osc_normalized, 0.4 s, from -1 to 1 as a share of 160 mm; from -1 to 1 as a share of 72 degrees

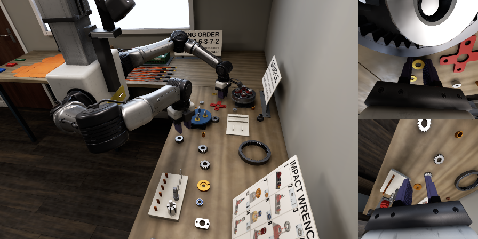R 447 -129 179, 1 0 -100, 68 73 1, 32. L 578 385 22, 0 0 -100, -50 -86 0, 26. Base. Camera 623 -770 727, -22 76 -61, 97 22 -8

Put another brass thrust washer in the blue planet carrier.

[0.000, 0.000, 0.000, 0.000, 0.000, 0.000, 0.32, -0.207, -0.431, 0.215, 0.001, -0.002, -0.172, 0.65, 0.000, 0.000, 0.000]
